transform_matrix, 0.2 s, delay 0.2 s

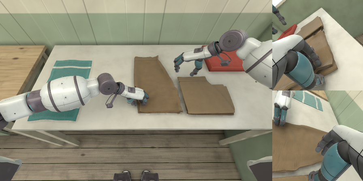R 600 -277 165, 0 1 -100, 43 90 0, 60, tips 21 17 153, 30 98 155, 6 98 154. L 465 -18 29, 2 -18 -98, -10 98 -19, 25, tips 22 -35 153, 30 -80 154, 6 -80 154. Base. Head 0 58. Camera 130 0 708, 53 0 -85, 0 -100 0
right matrix: -0.905 0.426 0.000 0.600 0.426 0.905 0.006 -0.277 0.003 0.005 -1.000 0.165; gripper: 0.060; thumb: 0.021 0.017 0.153; index: 0.030 0.098 0.155; middle: 0.006 0.098 0.154
left matrix: -0.995 -0.103 0.019 0.465 -0.104 0.977 -0.184 -0.018 0.000 -0.185 -0.983 0.029; gripper: 0.025; thumb: 0.022 -0.035 0.153; index: 0.030 -0.080 0.154; middle: 0.006 -0.080 0.154
base: 0.000 0.000 0.000
head: -0.001 1.011

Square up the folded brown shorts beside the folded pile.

right matrix: -0.905 0.426 0.000 0.600 0.426 0.905 0.006 -0.277 0.002 0.006 -1.000 0.166
left matrix: -0.994 -0.106 0.005 0.465 -0.106 0.992 -0.074 -0.007 0.003 -0.074 -0.997 0.029; gripper: 0.029; thumb: 0.022 -0.033 0.153; index: 0.030 -0.083 0.154; middle: 0.006 -0.082 0.154
head: -0.001 1.009
